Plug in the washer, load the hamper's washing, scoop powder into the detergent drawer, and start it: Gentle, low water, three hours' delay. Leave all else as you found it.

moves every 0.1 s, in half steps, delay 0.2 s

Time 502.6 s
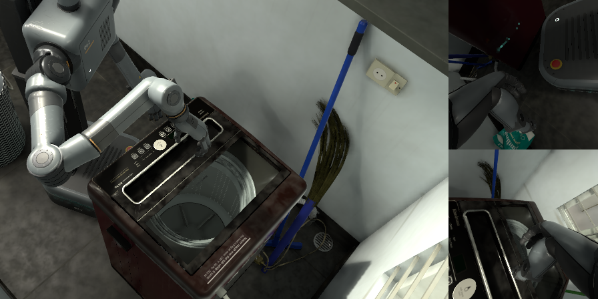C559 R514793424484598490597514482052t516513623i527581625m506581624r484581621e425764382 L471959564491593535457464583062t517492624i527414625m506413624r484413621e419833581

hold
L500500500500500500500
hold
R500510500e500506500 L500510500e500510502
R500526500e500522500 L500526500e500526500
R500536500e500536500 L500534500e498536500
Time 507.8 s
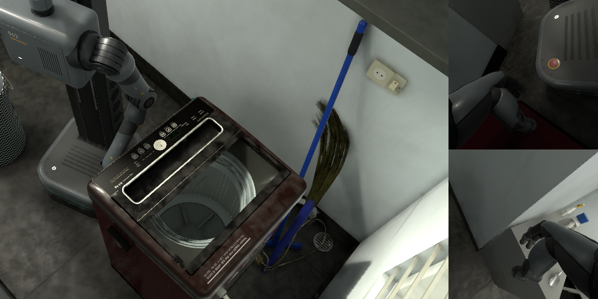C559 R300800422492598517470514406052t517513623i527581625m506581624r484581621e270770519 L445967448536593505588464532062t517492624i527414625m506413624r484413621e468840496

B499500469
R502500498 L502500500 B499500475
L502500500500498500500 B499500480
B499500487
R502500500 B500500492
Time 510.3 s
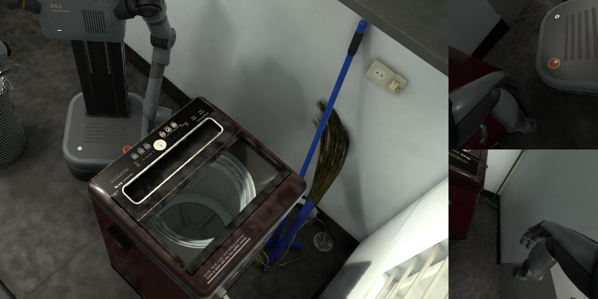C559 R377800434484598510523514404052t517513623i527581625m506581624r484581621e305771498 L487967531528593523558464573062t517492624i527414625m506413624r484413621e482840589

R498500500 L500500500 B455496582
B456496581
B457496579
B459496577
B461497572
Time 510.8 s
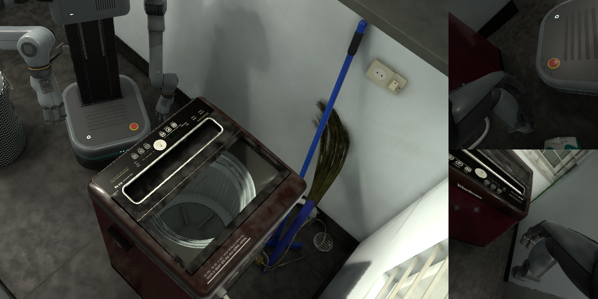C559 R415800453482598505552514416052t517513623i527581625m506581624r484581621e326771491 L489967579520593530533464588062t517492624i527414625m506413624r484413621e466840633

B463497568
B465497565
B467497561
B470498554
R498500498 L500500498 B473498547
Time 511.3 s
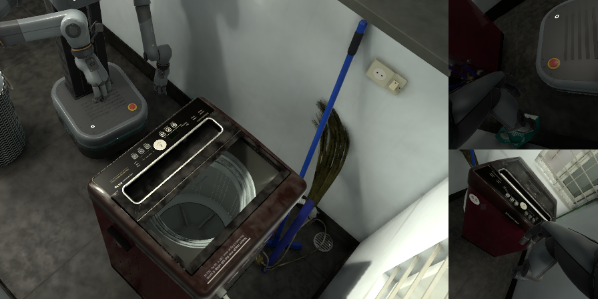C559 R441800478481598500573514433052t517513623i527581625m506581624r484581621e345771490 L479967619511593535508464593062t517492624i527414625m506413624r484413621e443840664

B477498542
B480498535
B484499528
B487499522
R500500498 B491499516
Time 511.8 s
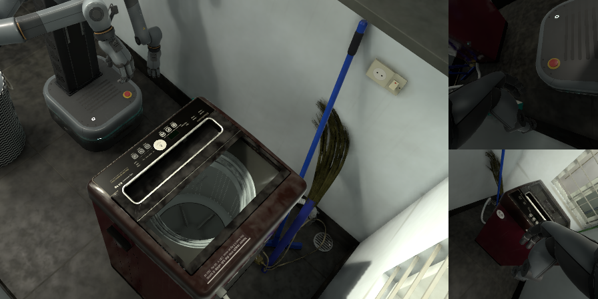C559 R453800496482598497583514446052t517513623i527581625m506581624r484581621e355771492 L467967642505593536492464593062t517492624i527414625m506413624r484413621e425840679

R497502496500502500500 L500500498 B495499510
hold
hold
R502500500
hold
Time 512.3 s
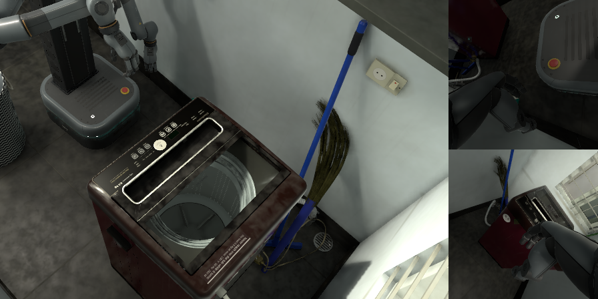C559 R454800501482598496585514448052t517513623i527581625m506581624r484581621e356771493 L463967647504593536489464593062t517492624i527414625m506413624r484413621e422840681

hold
hold
hold
hold
hold
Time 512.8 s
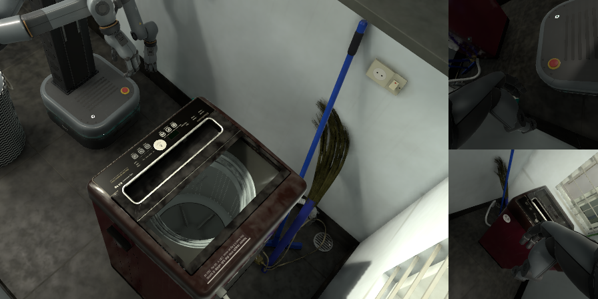C559 R455800501482598496585514449052t517513623i527581625m506581624r484581621e357771493 L463967647504593536488464593062t517492624i527414625m506413624r484413621e421840682

B500500500
B504500500
B512500499
B523500499
B533500503
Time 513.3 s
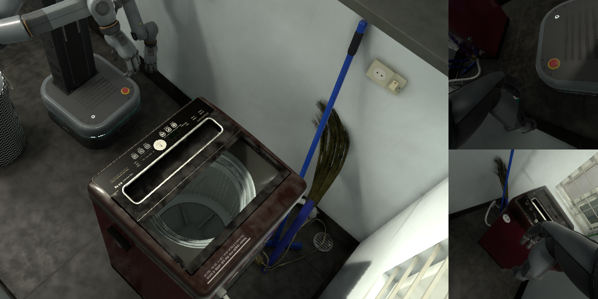C559 R455799499482598496584513448052t517513623i527581625m506581624r484581621e357771492 L465967645504593536489465593062t517492624i527414625m506413624r484413621e424840680

B542501506
B550501506
B557501504
B562501502
B565501500
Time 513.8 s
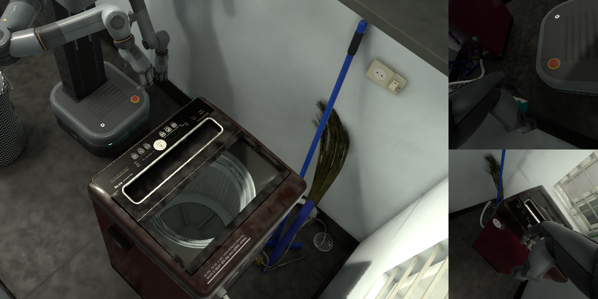C559 R472800484482598496584514447052t517513623i527581625m506581624r484581621e374771478 L484967630505593536490465593062t517492624i527414625m506413624r484413621e443840665

B568502499
B569502498
B568501496
B565501494
B560501495
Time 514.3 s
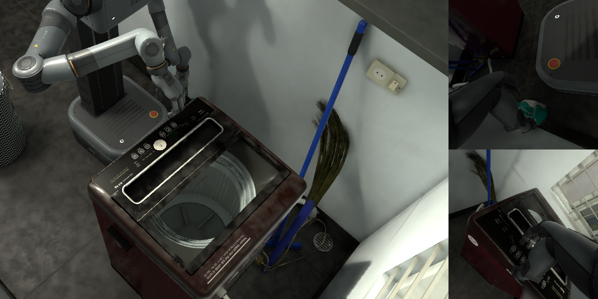C559 R500800460482598497583514447052t517513623i527581625m506581624r484581621e402771455 L512967606505593536491464593062t517492624i527414625m506413624r484413621e471840642

B554501496
B548501495
B540501495
B530501495
B520501496
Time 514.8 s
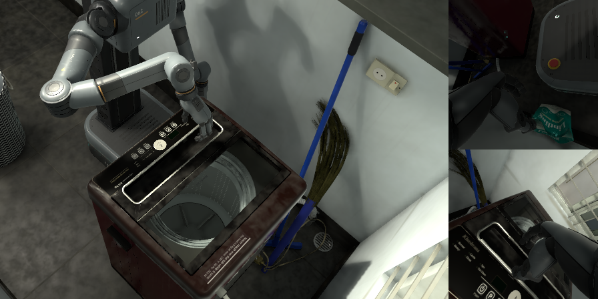C559 R521800442481598497583514446052t517513623i527581625m506581624r484581621e422771438 L534967588505593536492464593062t517492624i527414625m506413624r484413621e494840624

B510501497
hold
hold
hold
hold
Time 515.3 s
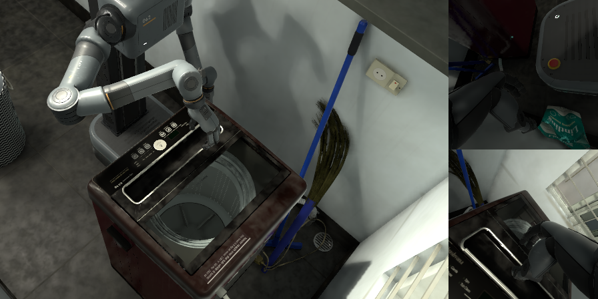C559 R523800438482598497582514445052t517513623i527581625m506581624r484581621e425771435 L538967584505593536493464593062t517492624i527414625m506413624r484413621e498840620

hold
hold
hold
B500500500
B506500496
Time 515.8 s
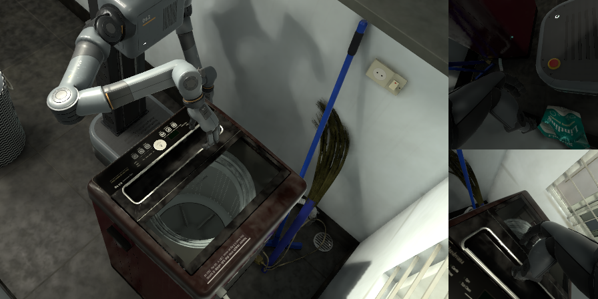C559 R524800438482598497582514445052t517513623i527581625m506581624r484581621e425771434 L538967584505593536492464593062t517492624i527414625m506413624r484413621e498840620

B520500487
B536499474
R507506491 B546498463
B549498461
B544498468
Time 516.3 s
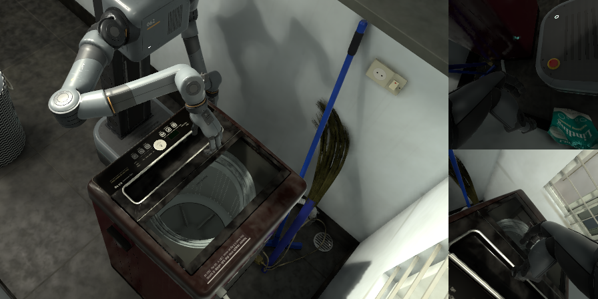C559 R527800426481598498579514441052t517513623i527581625m506581624r484581621e428771428 L549967571507593535498465594062t517492624i527414625m506413624r484413621e511840609

B532499476
B515499487
R497494508 B503499490
B498499479
R496498503 B497499462
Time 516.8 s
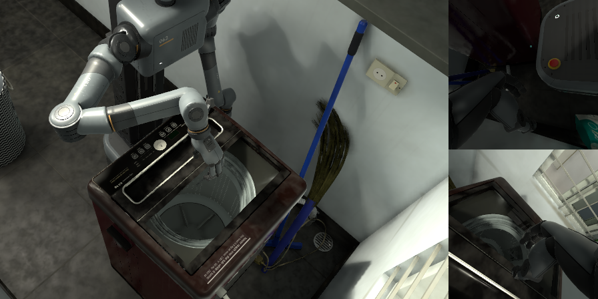C559 R527800412481598500574514435052t517513623i527581625m506581624r484581621e428771422 L561967554510593535505464593062t517492624i527414625m506413624r484413621e525840596

B498499445
R497502494 L499500496 B498499436
R496500499 B498499431
L500500500 B497499432
B498499438
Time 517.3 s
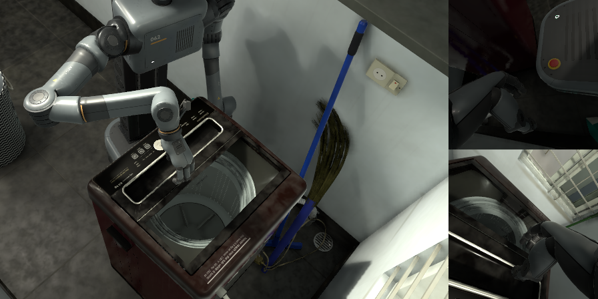C559 R498800406481598503560514421052t517513623i527581625m506581624r484581621e404770435 L560967539517593532523464591062t517492624i527414625m506413624r484413621e534840586

B498499450
R504500499 B499499466
B499499484
L500500502
R504500499
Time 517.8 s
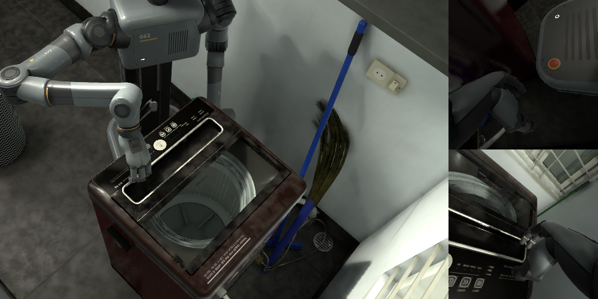C559 R475800405483598506547514413052t517513623i527581625m506581624r484581621e387770449 L558967526522593529538464586062t517492624i527414625m506413624r484413621e539840577

hold
hold
hold
B500500500
Lt500502500i500498500m500502500
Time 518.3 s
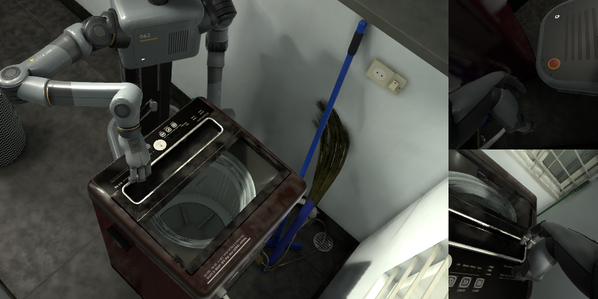C559 R476800405482598506547514413052t517513623i527581625m506581624r484581621e388771448 L558967527522593529537464586062t517492624i527414625m506413624r484413621e539840578

Lt500507500i501493501m500515494r501509499
Lt500514500i501486500m500533479r503531487
Lt500517499i501484499m500537464r503544462
Lt500513498i501489498m500525463r502533451
Lr500513463
Lm500503490
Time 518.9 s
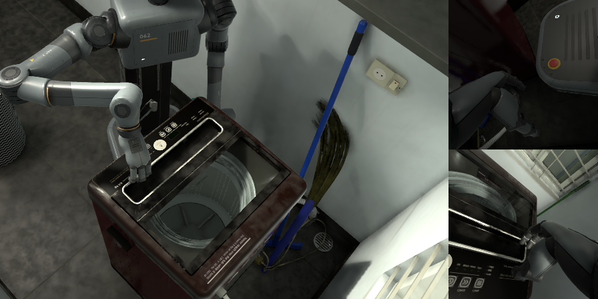C559 R476800405482598506547514413052t517513623i527581625m506581624r484581621e388771448 L558967527522593529537464586067t517508623i529398625m506451595r487454594e539840578

Lm500501494r500500495
Rm500499500r500499500 Li500503501m500500495
R515490506496502501500 L508490487498498500500t500498501
R536478515492504499500t500501500i500499500 L519478465496494501500t500499500i499504501
R554462527488506498500r500499500 L535464445494492503500t500496501i499504500
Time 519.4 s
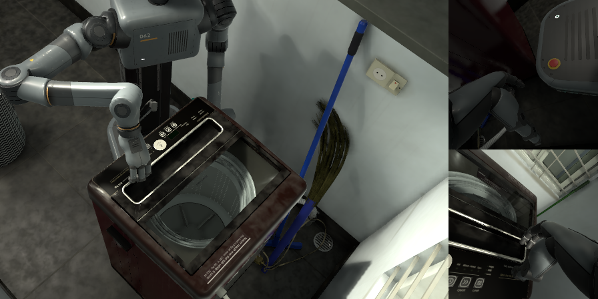C559 R476800405482598506547514413052t516513623i527581625m506581624r484581621e389771448 L558967526522593529537464586069t517513622i529396624m506457576r487460567e540840578

R566446535485508496500m500499500r500499500 L545454431493490505500t500496501i500504501
R559432544487508492500t500504500i500498500r500499500 L550448426491488505500t500481504i499518502m500500498r500500498
R545422548490508487500t500501500i500499500 L552448424488488504500t500497501i500504500m500499500r500500499
R519416546494504483500t500505500i500497500m500498500r500499500 L550446426486488504500t500499500i500501499m500500501
R492410542499500478500t500501500i500499500m500499500r500499500 L550446426485488506500t500503499i500498499m500500501r500500501
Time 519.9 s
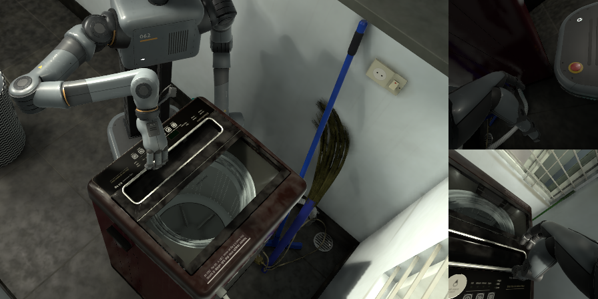C559 R491786413487599496541501409048t517515623i526579625m506580624r484580621e402769439 L568955510516596524530472591051t517501625i527410627m506456574r487460566e546839576

R462412534503498475500t500503500i500498500r500498500 L552446428483488506500t500495499i500503500
R443418524503494475500t500499500i500499500m500499500 L554444428482488505500t500494500i500502500e526498484
R428432506501492480500 L555444430480488505500t501485501i499516500m500500498r500500498
R417446487500494484500t500500501r500499500 L553444430478488503500t500501499i500501499m500499500r500500499
R415466468496498488500t500502500i500499500r500499500 L553446432478486503500t500501499i500501499m500500501r500500501
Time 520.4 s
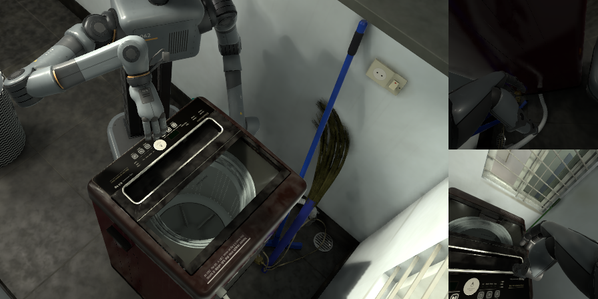C559 R485764422508600494542492410044t517517623i526577625m506578624r485578621e390765447 L582941490509599511521487597048t517498624i527411625m506456575r487460567e555839572

R415482454495500495500t501500500 L553444430476486503500t499502499m500500501r500500501
R412494448494502499500t500504500i500498500m500499500r500499500 L553444432474486502500t500498499
R408504450492504501500t500501500i500499500r500498500 L553444432474486500500t500496500i499506500
R406512461490506503500t500503500i500498500 L549444432474486500500t501478499i498523498m500500497r500500498
R403514469490508503500t500499500i500499500m500499500 L549442430473484498500t500499500i500499500m500501500r500500501
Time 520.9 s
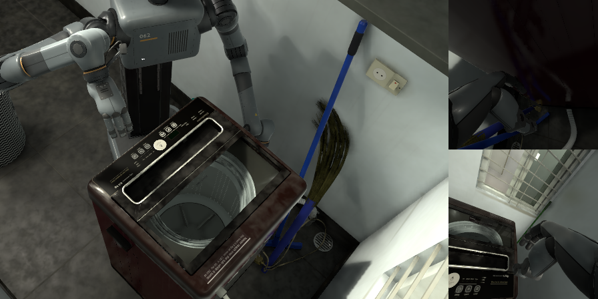C559 R462757412515598491542485411041t517519624i526575625m506577624r485577621e376774460 L596926471507599490509509599042t517494623i527415625m506456575r487460567e561838568

R402516476490510501500m500498500 L549442430473482498500m500500501r500500501
R402520478490510501500t499500500m500499500r500499500 L547442433474482500500r500500501e497508466
R404524481490510503500t500503500i500499500 L547442431474480500500
R409524483490510503500t500501500 L547442431476480499500
R423522483492510501500t501504500i500498500m500499500r500499500 L545440431478478501500
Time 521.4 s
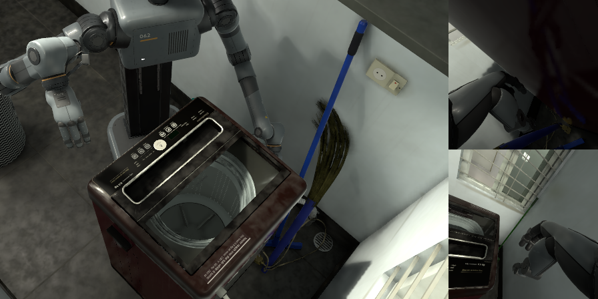C559 R436762404514597481536477409039t516519624i526574625m506575624r485575621e374793469 L610909451511594468493533594039t517492624i527416625m506456575r487460567e562839559

R437520483494508501500t500499500i500500501m500498500 L539438430480478501500
R460514488496504501500t500499500i500500501 L530438429484478502500
R483506494t500499500i500500499 L522438430486478502500
Ri500500499 L514444439490480501500e462506433
R502500500 L507456452494482503500
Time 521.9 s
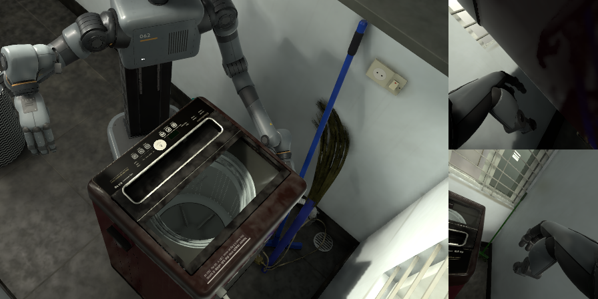C559 R419766400512596474530472409037t517520624i526573625m506574624r485574621e374801474 L620893432517587454475549583040t517492623i527415625m506456575r487460567e555842543

L502472473498488502500
L499490490
L500498500
hold
hold
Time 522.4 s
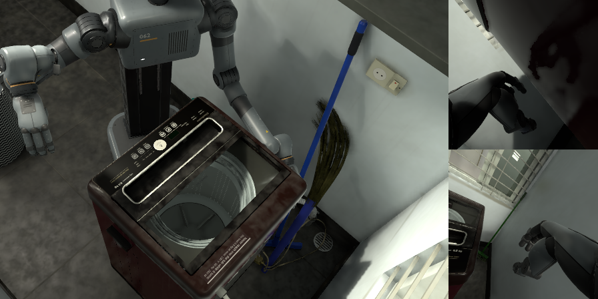C559 R419767400512596475530472409037t517520624i526573624m506573624r485574621e374801474 L621885424520586453465551579040t517492623i527415625m506456575r487460567e550842534

L500500500
hold
R500504500 L500504500
R500510500e500512500 L500510500e500510500
R500518500e500520498 L500518500e500520500
R500524500e500526498 L500524500e500528500
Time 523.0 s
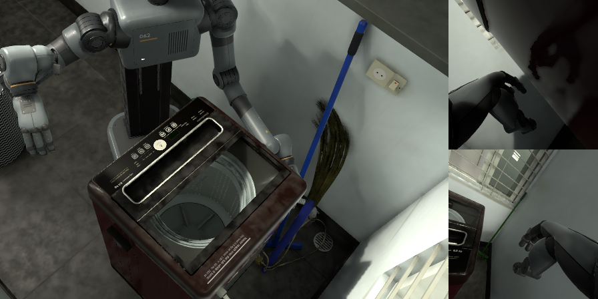C559 R419767400512596475530472409037t517520624i526573624m506573624r485574621e374802474 L621885424520586453465551578040t517492623i527415625m506456575r487460567e550843534

R500528500e500530498 L500530500e500532500
R500534500e500536500 L500536500e500538500
R500542500e500542500 L500542500e500542500
R500548500e501548504 L500546500e502542500
R500552500e501550506 L500552500e502540500
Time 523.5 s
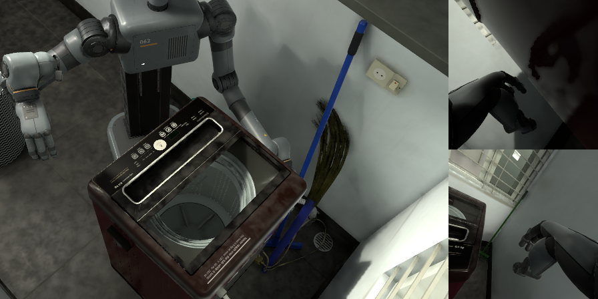C559 R419775400512596474530472409037t517520624i526573624m506573624r485574621e374811474 L621893424520586453465551578040t517492623i527415625m506456575r487460567e550852534

R500550500e501548506 L500550500e502540500
R500542500e500544502 L500544500e500542500
R500538500e500540498 L500538500e500542500
R500542500e500542500 L500540500e500542500
R500540500e500542500 L500540500e500542500
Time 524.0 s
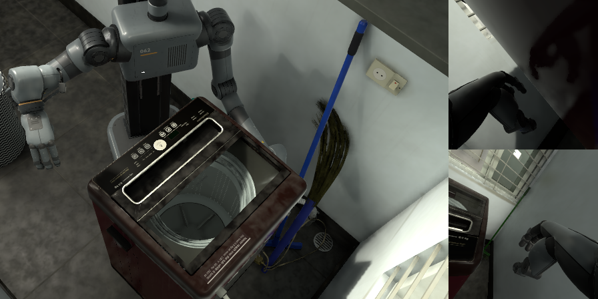C559 R419788400512596474530472409037t517520624i526573624m506573624r485574621e374823475 L621906424520586453465551578040t517492623i527415625m506456575r487460567e550863534

R500540502e500540500 L500540500e500542500
R500542502e500542500 L502542500e500542500
R500544500e500544500 L500544502e500542500
R500542500e500542500 L500542502e500542500
R500538500e500540498 L500538500e500542500
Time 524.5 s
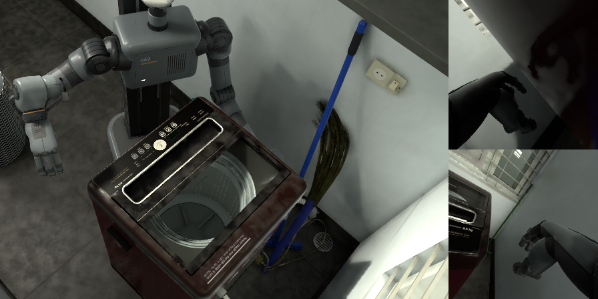C559 R419799400512596475530472409037t517520624i526573624m506573624r485574621e374835475 L621918424520586453465551578040t517492623i527415625m506456575r487460567e550874534

R500542500e500542500 L500542500e500542500
R500542500e500542500 L500542500e500542500
R500540500e500540500 L500542500e500542500
R500538500e500540498 L500538500e500542500
R500542500e500542500 L500542500e500542500
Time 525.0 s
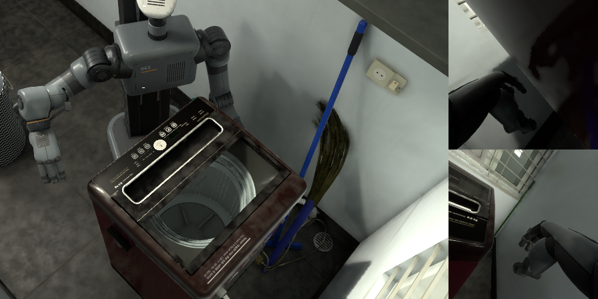C559 R419811400512596475530472409037t517520624i526573624m506573624r485574621e374846475 L621929424520586453465551578040t517492623i527415625m506456575r487460567e550885534

R500544500e500544502 L500544500e500542500
R500542500e500542500 L500542500e500542500
R500540500e500540500 L500538500e500542500
R500542500e500542500 L500542500e500542500
R500542500e500542500 L500542500e500542500
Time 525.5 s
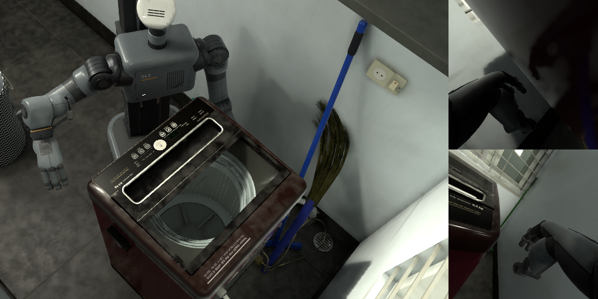C559 R419822400512596475530472409037t517520624i526573624m506573624r485574621e374857475 L621940424520586453466551578040t517492623i527415625m506456575r487460567e550897534

R500540500e500540500 L500540500e500542500
R500540502e500542500 L500540500e500542500
R500540502e500542500 L500542500e500542500
R500542500e500542500 L500542500e500542500
R500542500e500542500 L500542500e500542500
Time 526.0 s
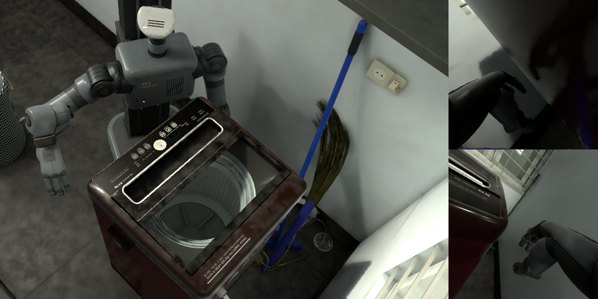C559 R419833400512596475530472409037t517520624i526573624m506573624r485574621e374869475 L621951424520586453465551578040t517492623i527415625m506456575r487460567e550908534

R500542500e500542500 L500542500e500542500
R500542500e500542500 L500542500e500542500
R500540500e500540500 L500540500e500542500
R500540500e500542500 L500540500e500542500
R500542500e500542500 L500542502e500542500
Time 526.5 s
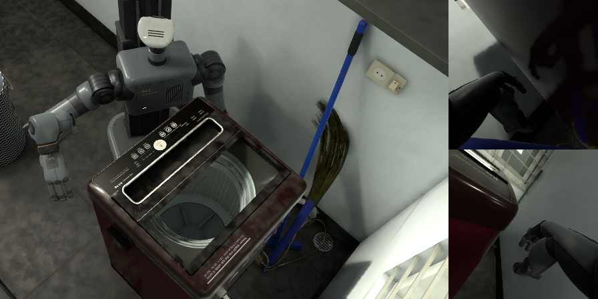C559 R419845400512596475530472409037t517520624i526573624m506573624r485574621e374880475 L621963424520586453465551578040t517492623i527415625m506456575r487460567e550919534

R500542500e500542500 L500542502e500542500
R500540500e500542500 L500542500e500542500
R500540500e500542500 L500542500e500542500
R500540500e500542500 L500540500e500542500
R500540500e500540500 L500538500e498542500
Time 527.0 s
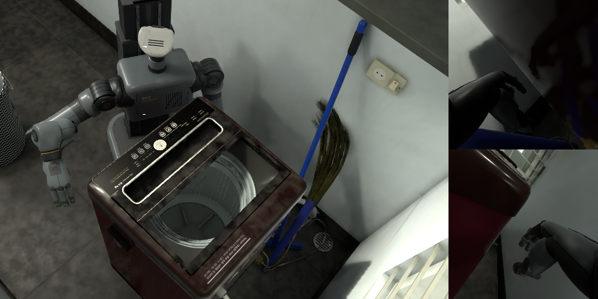C559 R419856400512596475530472409037t517520624i526573624m506573624r485574621e374891475 L621974424520586453465551578040t517492623i527415625m506456575r487460567e550931534

R500534500e500536498 L500534500e498542500
R500528500e499532494 L500530500e498540500
R500522500e499524496 L500522500e498530500
R500516502e500516500 L500516500e498518500
R500508502 L500508500e500508500
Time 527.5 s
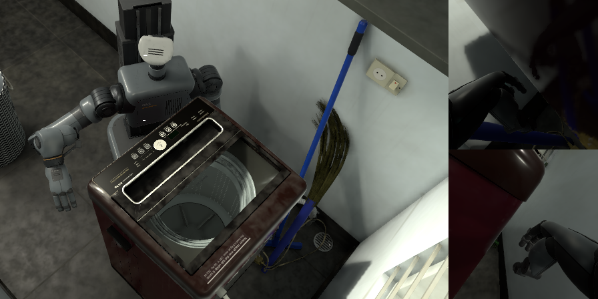C559 R419865400512596475530472409037t517520624i526573624m506573624r485574621e374900474 L621983424520586453465551579040t517492623i527415625m506456575r487460567e550941534

hold
hold
R500502500
R500508500 L500506500
R500518500e500518502 L500518500e500516500
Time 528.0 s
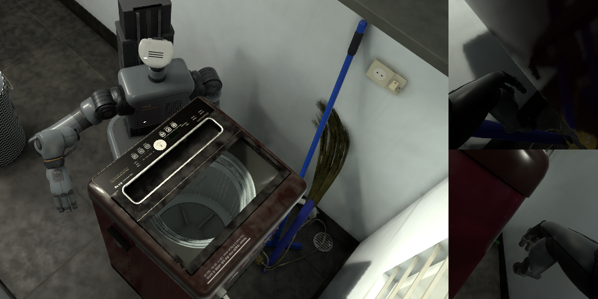C559 R419866400512596475530472409037t517520624i526573624m506573624r485574621e374901474 L621985424520586453465551578040t517492623i527415625m506456575r487460567e550942534

R500530500e500530498 L500530500e500532500
R500540500e500540498 L500542500e500542500
R500548500e501548504 L500548500e502542500
R500552500e501550506 L500550500e502542500
R500550500e501548504 L500550500e502542500
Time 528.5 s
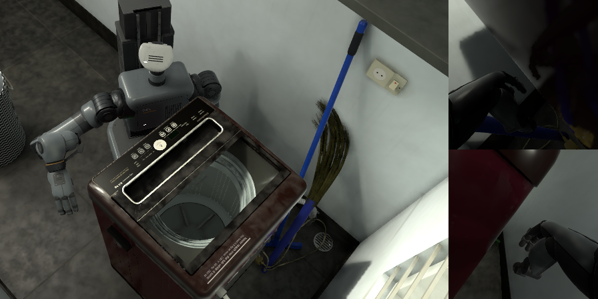C559 R419875400512596475530472409037t517520624i526573624m506573624r485574621e374910474 L621993424520586453465551578040t517492623i527415625m506456575r487460567e550950534

R500544500e500544500 L500546500e500542500
R500542500e500542500 L500542500e500542500
R500538500e500540498 L500538500e500542500
R500540500e500540498 L500538500e500542500
R500540500e500542500 L500542500e500542500
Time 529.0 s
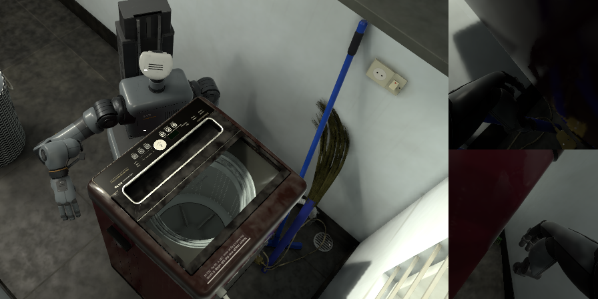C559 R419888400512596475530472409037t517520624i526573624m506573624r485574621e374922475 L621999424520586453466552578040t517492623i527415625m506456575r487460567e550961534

R500542500e500542500 L500542500e500542500
R500542500e500544500 L500544500e500542500
R500542500e500542500 L500540500e500542500
R500540500e500540500 L500540500e500542500
R500542500e500542500 L500542500e500542500
